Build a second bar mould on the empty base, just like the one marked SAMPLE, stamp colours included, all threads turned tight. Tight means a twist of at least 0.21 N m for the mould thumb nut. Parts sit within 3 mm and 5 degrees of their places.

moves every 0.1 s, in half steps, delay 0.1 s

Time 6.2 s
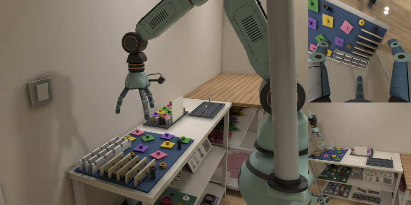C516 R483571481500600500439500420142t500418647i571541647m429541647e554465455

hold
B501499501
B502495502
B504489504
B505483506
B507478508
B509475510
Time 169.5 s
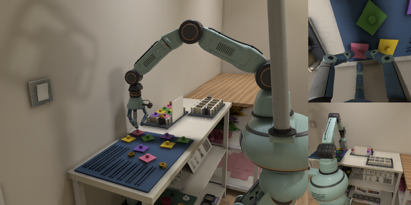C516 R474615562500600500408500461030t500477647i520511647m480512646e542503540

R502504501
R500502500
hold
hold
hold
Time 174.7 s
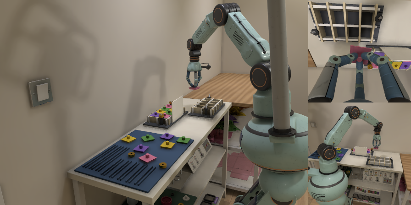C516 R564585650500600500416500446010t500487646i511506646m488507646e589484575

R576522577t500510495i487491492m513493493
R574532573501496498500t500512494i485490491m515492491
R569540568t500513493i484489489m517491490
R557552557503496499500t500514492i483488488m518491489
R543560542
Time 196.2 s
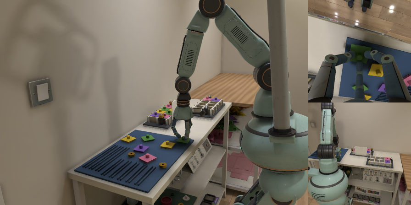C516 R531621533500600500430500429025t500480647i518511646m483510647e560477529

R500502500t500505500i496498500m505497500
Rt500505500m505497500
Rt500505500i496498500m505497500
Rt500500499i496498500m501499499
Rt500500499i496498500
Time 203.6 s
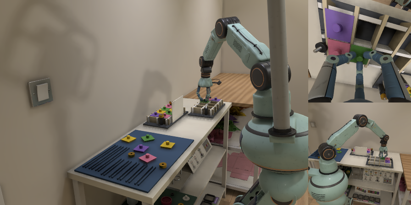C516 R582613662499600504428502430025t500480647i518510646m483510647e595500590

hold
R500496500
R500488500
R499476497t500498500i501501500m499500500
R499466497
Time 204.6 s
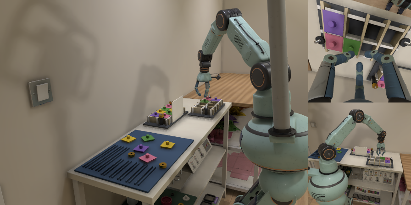C516 R577602653499600505428502430029t500477647i520511647m480511647e594490583

R455496408
R453502407497500501500
R452504405
R452506405
R452506405
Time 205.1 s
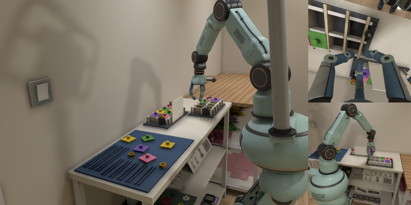C516 R564602628499600504428502431029t500477647i520511647m480511647e588479569

R452508405
R454508406498500499500
R452506405
R452506405496500500500
R454506406
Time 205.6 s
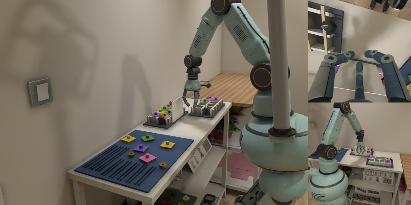C516 R551604601499600504428502431029t500477647i520511647m480511647e582474556

R452508405
R452506405
R452506405
R452508405
R452508405
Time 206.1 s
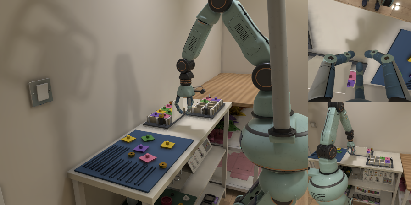C516 R538606575500600502428501431029t500477647i520511647m480511647e576471545

R452506405
R451506407497500501500
R453508407
R452508405
R452508405497498501500
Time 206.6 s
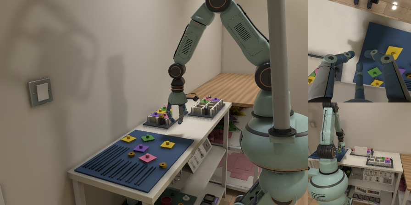C516 R525608549500600502428501431029t500477647i520511647m480511647e569472534

R453510407
R455512413497500501500
R462516424
R470522442
R481528464
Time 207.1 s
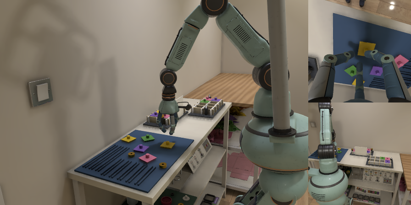C516 R513611525500600501428501430029t500477647i520511647m480511647e561476524

R490524481497500501500
R497518494
R498512499
R500508500
hold
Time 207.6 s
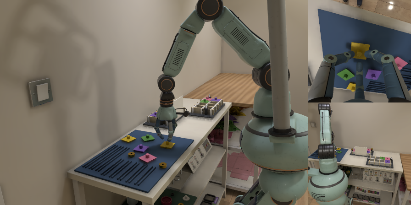C516 R511617521500600500428500430029t500477647i520511647m480511647e556480522

hold
R500500500
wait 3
R500506500
R499512502501500498500
R499518502
R500520500t500505500i495497500m505497500
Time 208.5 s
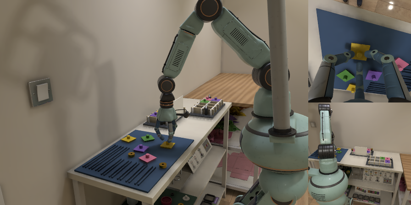C516 R511618521500600500428500430029t500477647i520511647m480511647e555481522

R500518500
R500514500t500505500i495497500
Rt500505500i495497500m505497500
Rt500505500i495497500m505497500
Rt500505500i495497500m505497500
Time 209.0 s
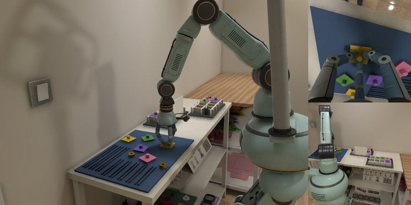C516 R511622521500600500428501430018t500483647i515508647m485508647e552484522

Ri494497500
Rt500505497i492496495m508496495
Rt500511493i485492490m515492490
Rt500516491i480489486m520488486
Rt500515492i481489487m519489487
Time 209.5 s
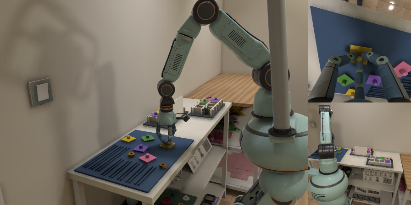C516 R511622521500600500428500430010t500487646i511506647m488506646e552483522

hold
Rm519490488
Ri482489488
R500494500
R502486501
R504478505
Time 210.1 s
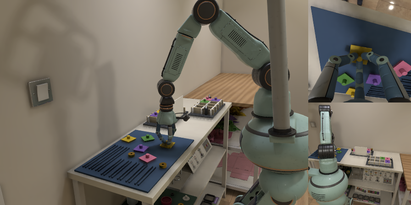C516 R511621522500600500428500430010t500487646i511506646m489506646e552483522

R506474510
R515472527
R529474546
R542476565
R548480577500502500500
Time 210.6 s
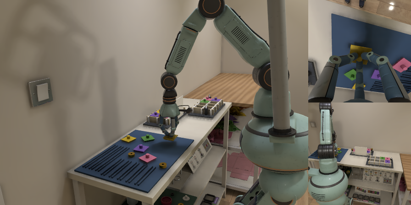C516 R516614529500600500428500430010t500487646i511506646m489506646e559478525

R551486586
R553488589501502498500
R556488588
R556488588
R555488590501502498500
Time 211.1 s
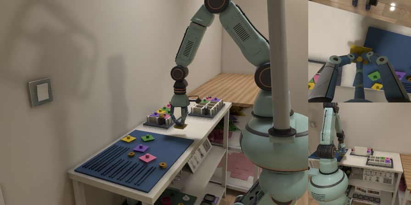C516 R531610553500600500427500431010t500487646i511506646m489506646e569473535

R555490590
R557488591
R555488590503502499500
R555488590
R557488591501502498500
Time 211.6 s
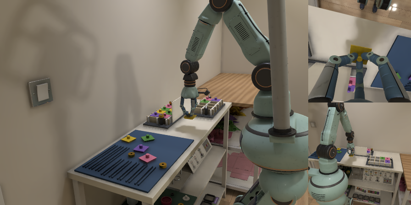C516 R546607577500600500426500432010t500487646i511506646m489506646e578471545

R557490591
R557490591
R555490590503502499500
R555490590
R555490590
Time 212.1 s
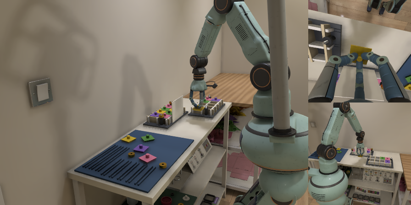C516 R562604602500600500425500434010t500487646i511506646m489506646e585472555

R554490592501502498500
R555494590
R555494590
R555494590
R555498590500502500500
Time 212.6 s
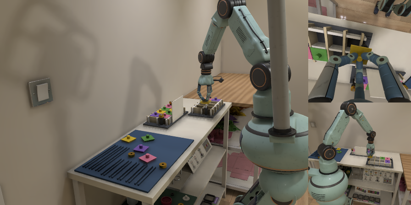C516 R577602627500600500425500434010t500487646i511506646m489506646e592477567

R554500587
R554502585503502499500
R548508575
R537514562
R526518544
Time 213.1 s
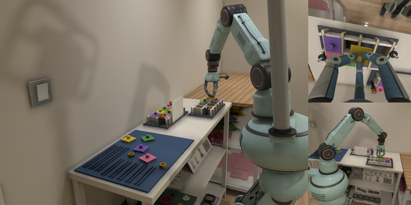C516 R592603650500600500424500435010t500487646i511506646m489506646e599486580

R517522528t500514493i482488488
R508520511
R501514503
R498508499
R500504500
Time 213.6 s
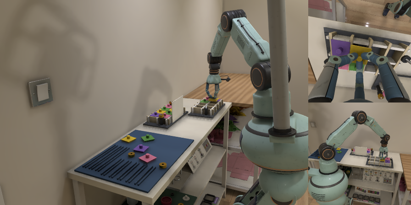C516 R595607655500600501424501435010t500487646i511506646m489506646e601492586

R500502500500502500500
hold
hold
R500500500
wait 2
R500500500500498500500
R500502500500496500500
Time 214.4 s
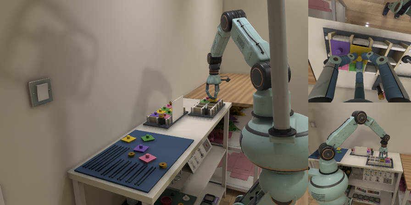C516 R595608655500600501424501435010t500487646i511506646m489506646e601492586

R500504500500494500500
R500506500502494501500
R500508500502496501500
R500508500
R500510500
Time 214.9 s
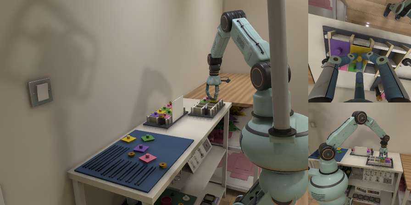C516 R595609655500600501426501432010t500487646i511506646m489506646e601493587

R500510500
R500510500
R500510500
R500510500
R500508500
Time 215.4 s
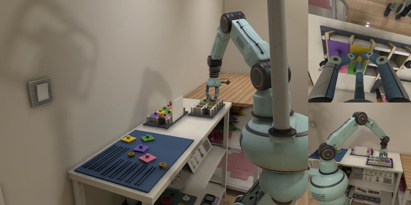C516 R595612655500600501426501432010t500487646i511506646m489506646e601494588

R500506500
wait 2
R500502500t500507497i491493495m510495495
R500500500t500501500i499500500m501500500
Rt500498500i502501500m498501500
Rt500496500i503502500m497502500
Rt500493499i507504499m494504499
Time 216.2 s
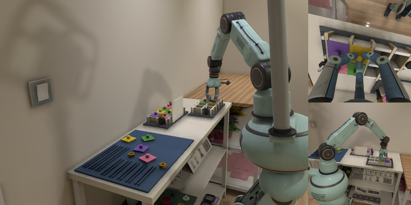C516 R595613655500600501426501432014t500485647i513507647m487507647e601495588

Rt500492500i507504500m493504500
Rt500496500i505503500m495503500
Ri502501500m498501500
R500498500
R500492500
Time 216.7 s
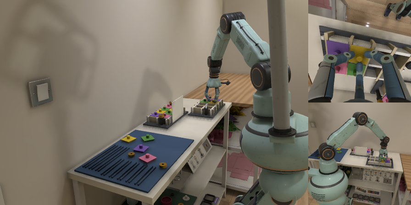C516 R595613655500600501426501432028t500478646i519511647m481511646e601495588

R501482498t500499500i501501500m499501500
R499468497
R495452497
R484442487
R469438474
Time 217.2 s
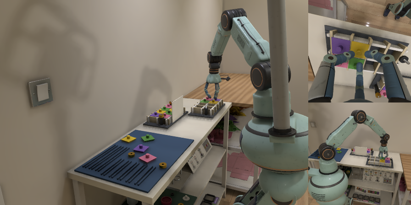C516 R594604654500600501426501433030t500477646i520511646m480511646e601491585

R448442457
R435452443
R426464436
R424474435
R422480434
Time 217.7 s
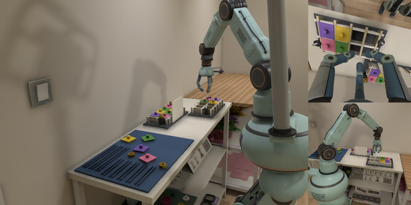C516 R577591640500600502426501432030t500477646i520512647m480512646e595479572

R419484432
R420490430497500501500
R422494431
R420496430
R419496432
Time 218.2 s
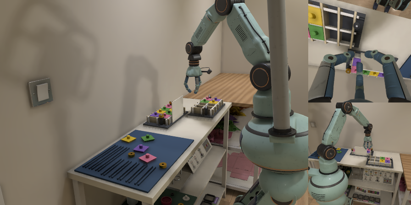C516 R555588621500600501426501433030t500477646i520512647m480512646e588473560

R419500432
R420502430
R422502431
R422502431
R420506430
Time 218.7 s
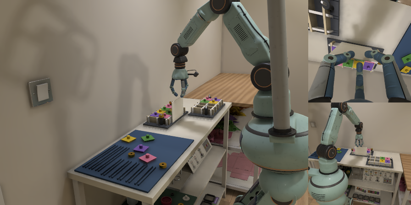C516 R533588602501600501426501432030t500477646i520512647m480512646e580472551

R417506431
R419506432
R420508430
R422510431
R422510431
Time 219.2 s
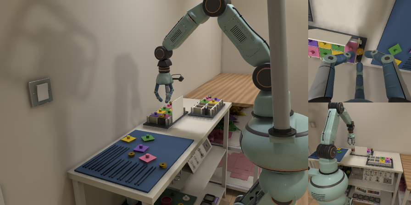C516 R511590583501600501426501433030t500477646i520512647m480512646e570475545

R421512433
R421514433
R422518431
R422520431
R422526431
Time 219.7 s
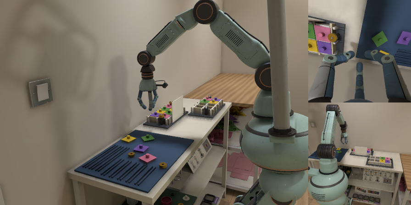C516 R488594564501600501426501433030t500477646i520512647m480512646e558483539

R424532435
R428540437
R432546441
R444554453
R460558464
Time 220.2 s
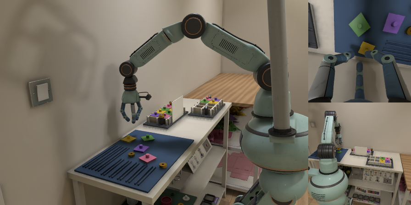C516 R468604547501600501426501432030t500477646i520512647m480512646e543497532

R477554480
R489544491
R497530498499500502500
R500518500
R502510501
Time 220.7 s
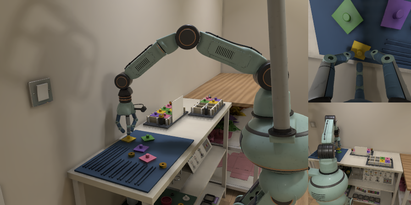C516 R464616543500600500426500432030t500477646i520512647m480512646e536508530

hold
hold
R500500500
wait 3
R500506500
R500512500
R500516500
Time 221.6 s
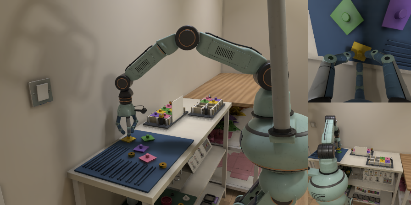C516 R464618543500600500426500432030t500477646i520512647m480512646e536508531

R500518500t500504500i496497500m504498500
R500518500
R500514500t500504500m504498500
Rt500504500i496498500m504498500
R500502500t500504500i496498500m504498500
